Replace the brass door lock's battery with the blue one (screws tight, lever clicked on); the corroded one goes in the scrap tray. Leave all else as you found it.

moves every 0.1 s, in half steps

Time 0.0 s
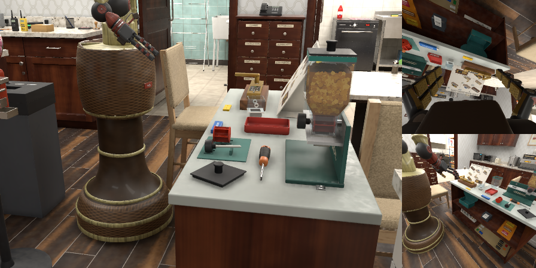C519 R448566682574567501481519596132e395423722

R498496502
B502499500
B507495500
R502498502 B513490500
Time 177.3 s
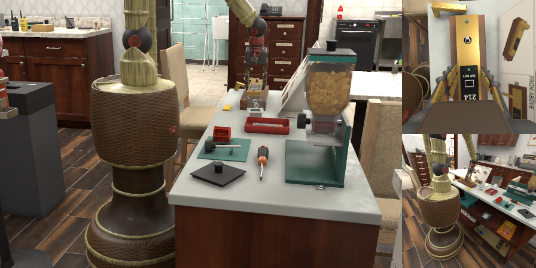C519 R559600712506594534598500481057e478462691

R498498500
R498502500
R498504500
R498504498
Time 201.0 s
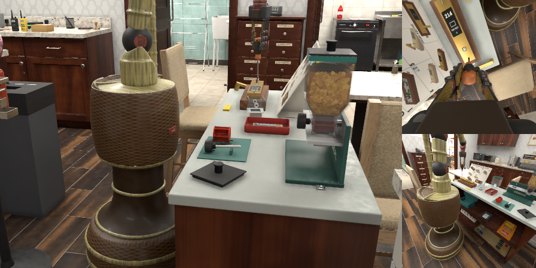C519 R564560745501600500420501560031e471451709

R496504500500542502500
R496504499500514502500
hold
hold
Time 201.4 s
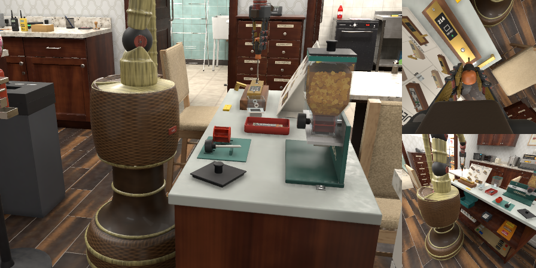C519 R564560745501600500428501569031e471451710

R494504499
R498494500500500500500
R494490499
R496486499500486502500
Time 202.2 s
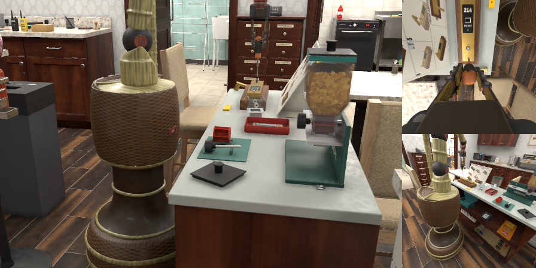C519 R564558744500600500400500504031e471451709

R496496499500388500500
R498496498500386500500
R498496496500386500500
R498496496500386500500
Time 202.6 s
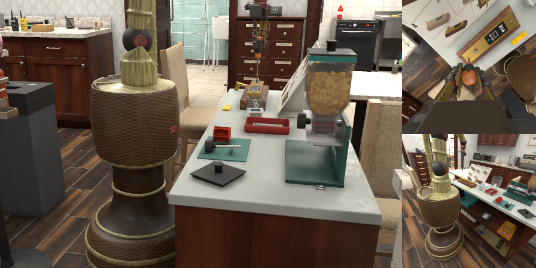C519 R564558744500600500432500427031e471451709

R498496498500386500500
R500496498500386500500
R500496498500386500500
R496496499500388498500
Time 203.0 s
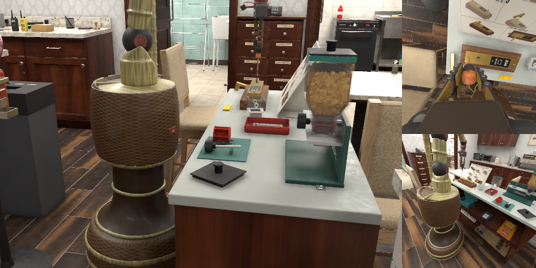C519 R564558744500600500512500401031e472451709

R496496500500388498500
R498496500500386500500
R500496498500386500500
R500496500500386500500
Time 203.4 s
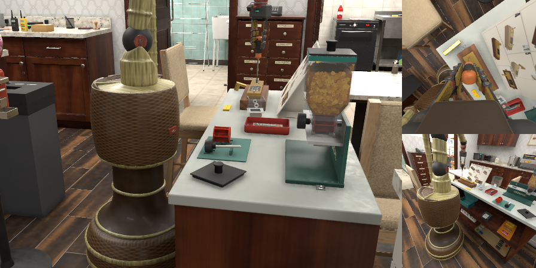C519 R565558744500600500583500444031e471451709

R496496500500386498500
R496496500500386498500
R496496499500386498500
R500496500500386500500
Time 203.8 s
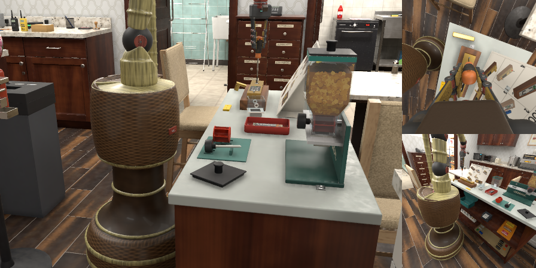C519 R564558744500600500596500528031e471451709

R498496500500386500500
R498496500500402500500
R496496500500444498500
hold
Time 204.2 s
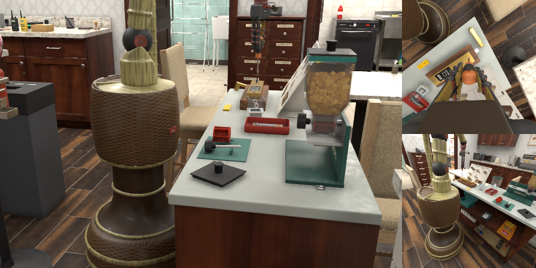C519 R565558744500600500566500575031e471451709

R496494500500498500500
hold
R498496498
hold
hold
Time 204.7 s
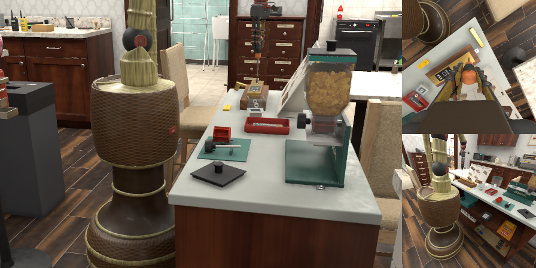C519 R565558744500600500566500575031e471451709

R496496499
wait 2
R500496498
R502498498
R502506498
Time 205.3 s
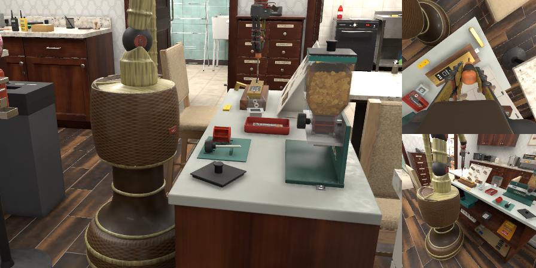C519 R565558744500600500566500575031e472451709

R500512500500506500500
R498508500500546500500
R496504497500592500500
R498504496500612500500
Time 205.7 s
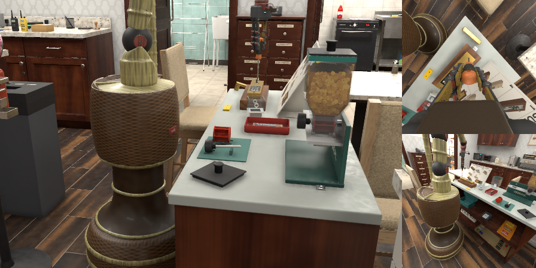C519 R565560744500600500588500548031e473452709

R496504497500614500500
R496504497500614500500
R496504497500614500500
R496504500498616500500
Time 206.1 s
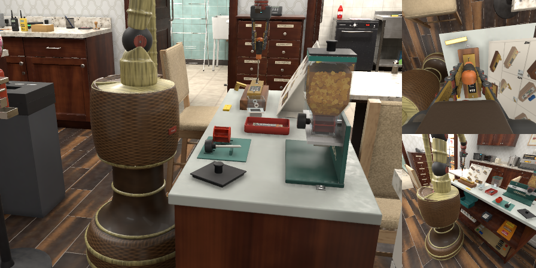C519 R565560744500600501594500465031e472451709

R496504500498616500500
R496504497500614500500
R494504497500614498500
R494504497500616498500
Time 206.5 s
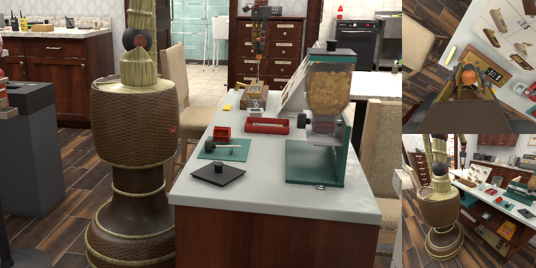C519 R565560744500600500534500406031e472451709

R496504497500616500500
R496504497500616500500
R496504500498614500500
R496504500498614500500
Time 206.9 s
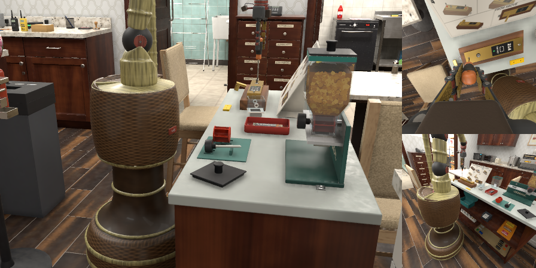C519 R565560744500600501450500413031e472451709

R496504500498616500500
R496506497500616500500
R494506497500614498500
R496506500498614500500
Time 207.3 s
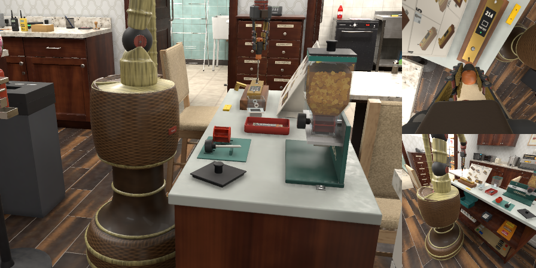C519 R565560744500600501402500482031e472451709

R496506500498616500500
R496506499500616500500
R496506497500606500500
R496506497500566500500
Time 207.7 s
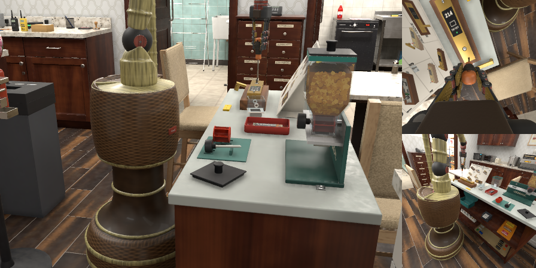C519 R565560744500600501421500561031e472451709

R496506500498524500500
hold
hold
R496496499
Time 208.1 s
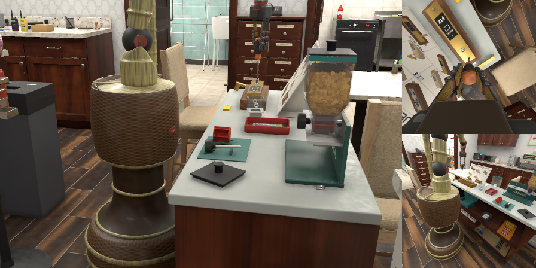C519 R565560745500600500428500569031e473452710

R496488499500494500500
R496486499500454500500
R496490499500408500500
R496494499500390500500
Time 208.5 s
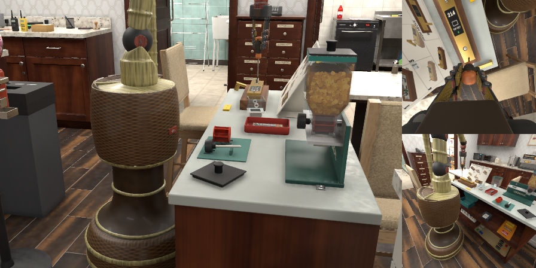C519 R565559745500600500408500539031e472451710

R496496499500388500500
R496496499500386500500
R496496497500386500500
R496496497500388500500
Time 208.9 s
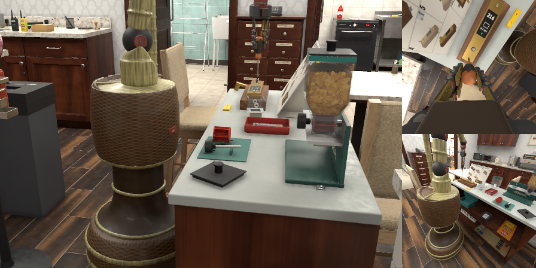C519 R565558744500600500410500456031e472451709

R496496499500388500500
R498496498500386500500
R498496496500386500500
R498496496500386500500
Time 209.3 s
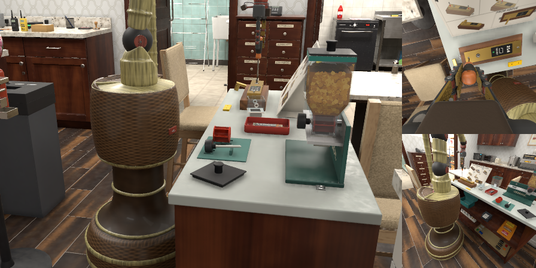C519 R565558744500600500475500403031e472451709

R500496498500386500500
R500496498500386500500
R498496498500386498500
R498496500500386498500
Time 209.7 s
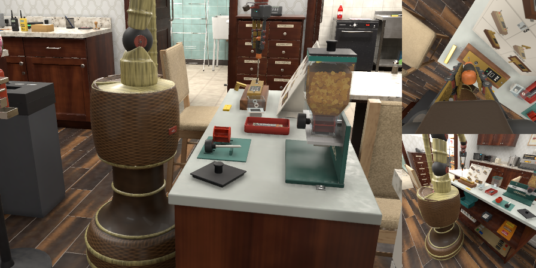C519 R565559744500600500558500418031e472451709

R498496500500386500500
R498496498500388500500
R498496498500388498500
R498496500500386498500
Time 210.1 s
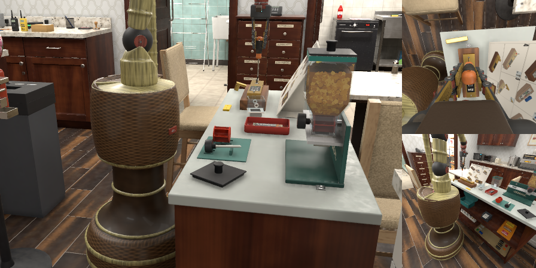C519 R565559744500600500600500491031e472451709

R498496500500386500500
R498496500500386500500
R500496500500394500500
R496504500500434498500
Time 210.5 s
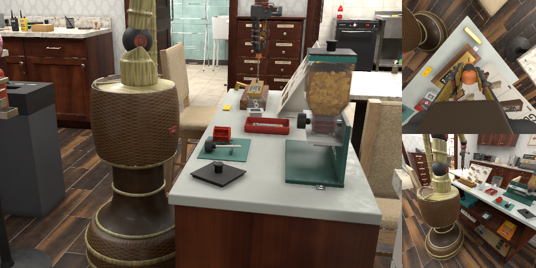C519 R565559744500600500573500568031e472451709

R494510501500486498500
R496508499500544500500
R496504499500590500500
R500504498500612502500
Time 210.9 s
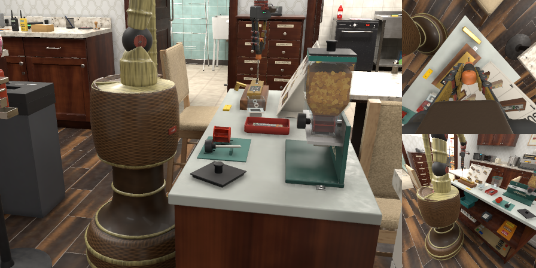C519 R565560744501600500587499549031e472451709

R496504499500616500500
R496504499500616500500
R496504499500616500500
R498504498500616500500
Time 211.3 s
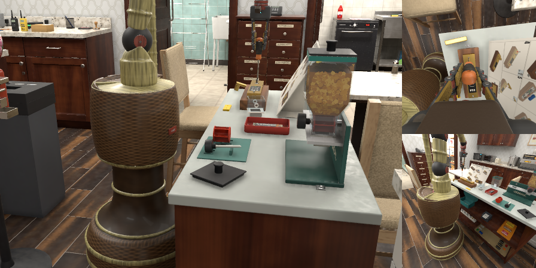C519 R565560744500600500594500465031e473452710

R498504498500616500500
R494504499500616498500
R494504497500616498500
R494504499500616498500
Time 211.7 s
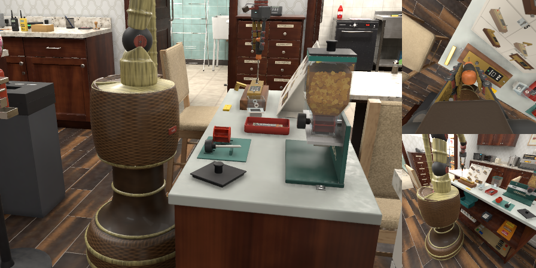C519 R565560744500600500534500406031e472451710

R498504498500616500500
R498504498500616500500
R494504499500616498500
R494504497500616498500
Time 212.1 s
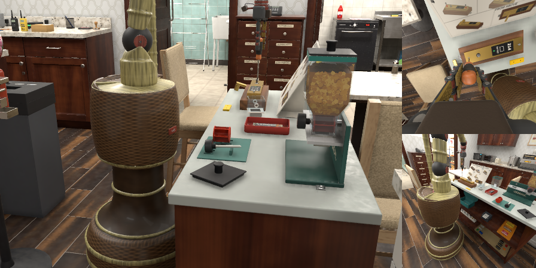C519 R565560744500600500450500413031e472451709

R496504497500616500500
R496504500498616500500
R496504500498616500500
R496504500498616500500
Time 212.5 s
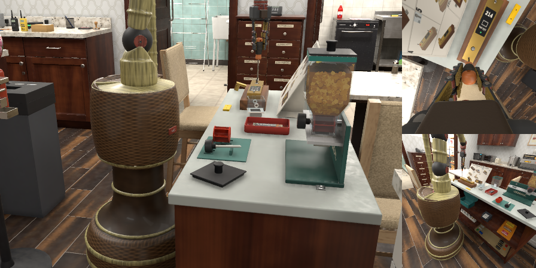C519 R565560745500600500402500482031e472451710

R496504499500616500500
R498504498500616500500
R498504498500608500500
R496504499500568500500
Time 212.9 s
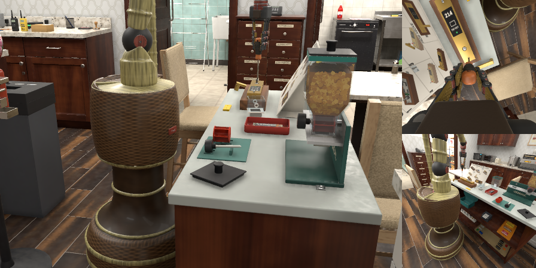C519 R565560745500600500421500561031e472451710

hold
hold
hold
R496496499
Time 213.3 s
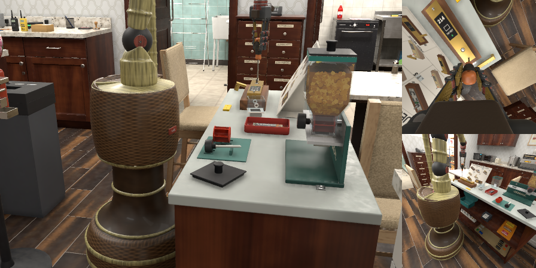C519 R565560745501600500428500569031e472451710

R496488499500494500500
R496486500498454500500
R496490500498410500500
R496496497500390500500
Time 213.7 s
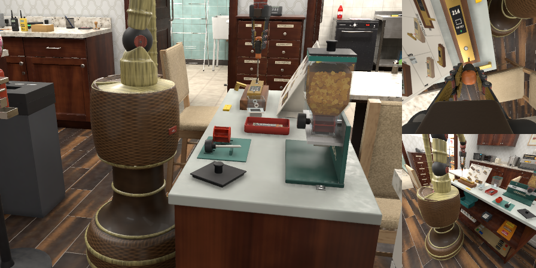C519 R565559745500600500405500530031e472451710

R496496497500386500500
R496496497500386500500
R496496499500388500500
R496496499500388500500
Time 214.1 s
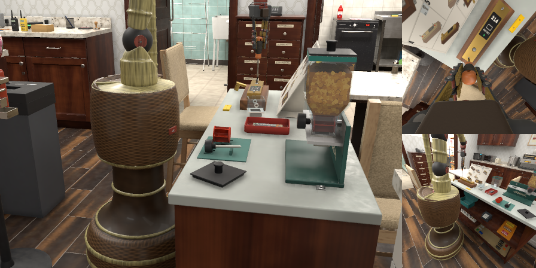C519 R564559744500600500415500447031e471451709

R498496500498386500500
R498496498498386500500
R498496496500386500500
R498496496500386500500
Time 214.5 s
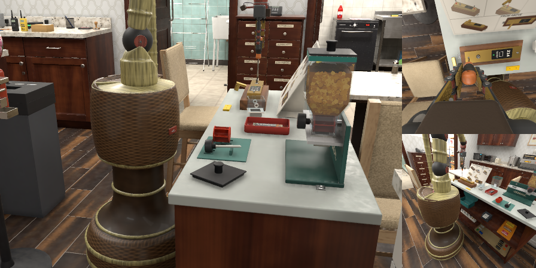C519 R565559744500600500486500401031e471451709

R500496496500386500500
R500496498500386500500
R500496500500386500500
R496496499500386498500
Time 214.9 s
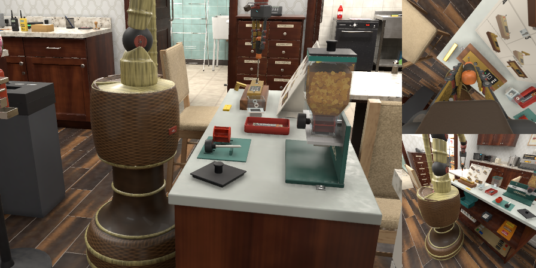C519 R565559744500600500566500425031e472451709

R496496499500388498500
R500494500500388500500
R500496500500386500500
R500498500500386500500
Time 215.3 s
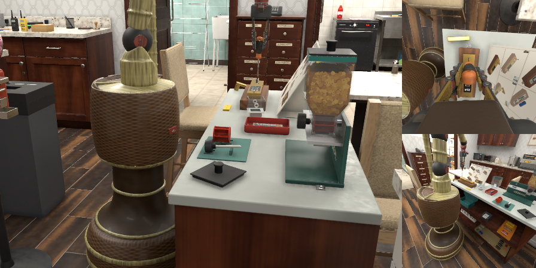C519 R565559744500600500600500502031e472451709

R498496500500386498500
R496494500500386498500
R494496501500394498500
R498504500500434500500
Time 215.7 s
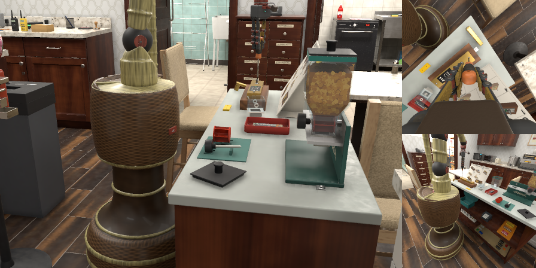C519 R565559744501600500569500573031e472451709

R498512500500486500500
R498510498500544500500
R496504499500590500500
R496506499500612500500
